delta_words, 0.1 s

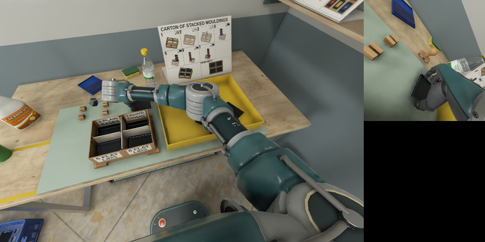R -242 548 480, 24 97 7, -26 0 97, 44, tips 15 7 124, 15 86 125, 6 45 63, -10 42 56, -22 41 51. Base. Camera 579, 0 83 56, 100 0 0

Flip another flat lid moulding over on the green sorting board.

R right 0 close 14t501504500i500496500m500500500r500500500l500500500 B500500500
